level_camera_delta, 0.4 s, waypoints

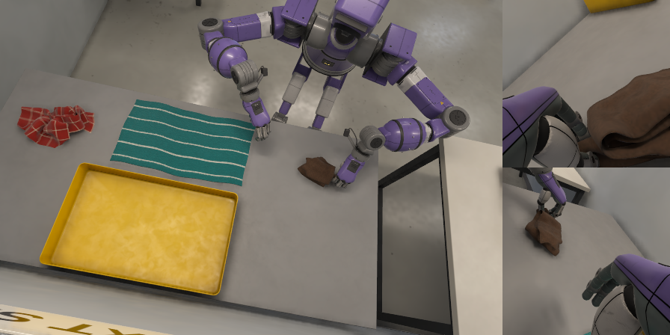R 138 954 531, 0 100 0, 53 0 -84, 59, tips 15 10 125, 21 84 125, 4 84 125, -13 84 122. L 466 1066 383, 0 100 0, 46 0 89, 3, tips 15 -37 125, 21 -55 125, 4 -54 125, -12 -50 121. Base. Camera 1882, 11 93 36, 99 -12 0

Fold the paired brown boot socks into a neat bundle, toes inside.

R500500500500500500501t500500500i500500500m500500500r500500500 L486455505501499499497t503474489i499514494m500506497 B500500500
